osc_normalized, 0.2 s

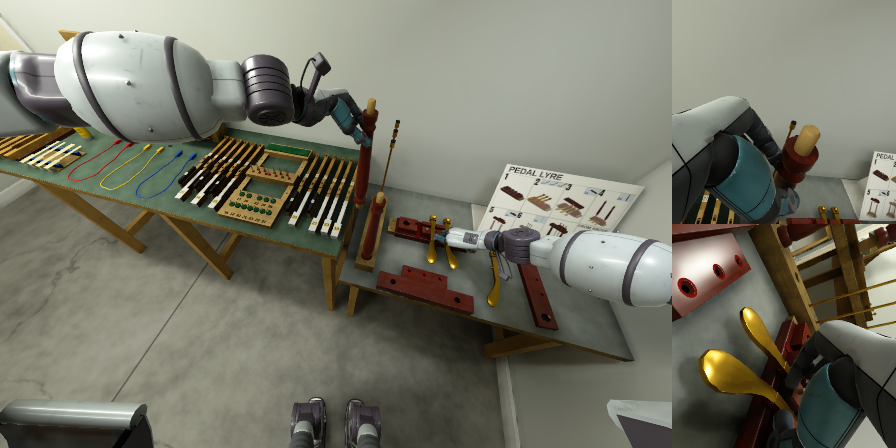R 636 -420 51, 55 -10 -83, 27 96 6, 16, tips 24 33 134, 26 84 135, 9 54 87. L 657 -52 477, -6 -73 -68, -100 7 1, 10, tips 21 -36 153, 23 -78 154, 9 -56 79. Base. Camera 155 2 790, 59 2 -81, 3 -100 0

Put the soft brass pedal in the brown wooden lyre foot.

[-0.086, -0.088, 0.086, -0.001, 0.017, -0.011, 0.72, 0.000, 0.000, 0.000, 0.000, 0.000, 0.000, 0.000, 0.001, 0.013, 0.000, 0.000, 0.000, 0.000, 0.000, 0.000, 1.00, 0.000, 0.000, 0.000, 0.000, 0.000, 0.000, 0.000, 0.000, 0.000, 0.000, 0.000, 0.000]
